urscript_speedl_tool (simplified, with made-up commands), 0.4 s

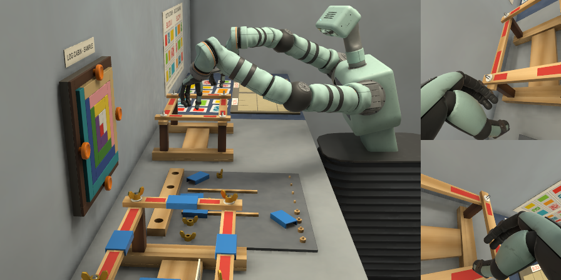R 24 401 1765, 0 100 0, -70 0 72, 28, tips 13 19 104, 17 60 105, 3 60 105. L -58 401 1471, 0 100 0, 69 0 -73, 28, tips 13 -19 105, 18 -59 105, 3 -60 105. Base. Camera 625, 0 33 94, 100 0 0

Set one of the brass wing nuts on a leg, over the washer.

right: speedl(in_tool([-0.003, 0.003, 0.000, 0.00, 0.00, 0.00]), a=5)
right: rq_move(165)
right: set_thumb([0.000, 0.000, 0.000])
right: set_index([0.000, 0.000, 0.000])
right: set_middle([0.000, 0.000, 0.000])
left: speedl(in_tool([0.003, -0.003, -0.002, -0.01, 0.00, 0.00]), a=5)
left: rq_move(165)
left: set_thumb([0.000, 0.000, 0.000])
left: set_index([0.000, 0.000, 0.000])
left: set_middle([0.000, 0.000, 0.000])
set_base([-0.021, 0.114, 0.000])
